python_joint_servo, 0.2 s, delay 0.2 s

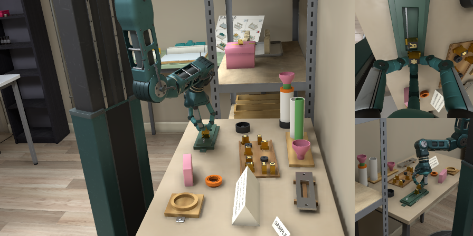R joints -85 -3 100 29 -95 94, 78 285 74, 19 -2 -98, 98 -10 19, 10, tips 0 -19 152, 17 10 152, -1 1 149. Torso joints 827. Base. Camera 850 -805 647, -59 72 -36, 79 60 -10
arm.servo_j([-1.491, -0.051, 1.739, 0.505, -1.660, 1.643])
arm.gripper.move(0.010)
arm.move_thumb(0.000, -0.019, 0.152)
arm.move_index(0.017, 0.010, 0.152)
arm.move_middle(-0.001, 0.001, 0.149)
torso.move(0.827)
base.move(0.000, 0.000, 0.000)

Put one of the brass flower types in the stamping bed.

arm.servo_j([-1.491, -0.038, 1.693, 0.513, -1.640, 1.637])
arm.gripper.move(0.000)
arm.move_thumb(0.000, -0.010, 0.148)
arm.move_index(0.007, 0.002, 0.147)
arm.move_middle(0.002, -0.001, 0.147)
